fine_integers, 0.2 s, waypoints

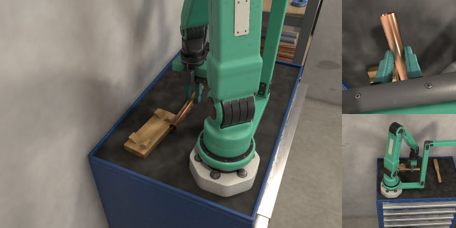R 160 -174 58, -4 4 -100, -100 3 4, 21. Camera -130 529 667, 35 -66 -66, -90 -44 -3
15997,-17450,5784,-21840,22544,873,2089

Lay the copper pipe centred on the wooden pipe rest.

18564,-13255,7895,-20952,23667,1530,0
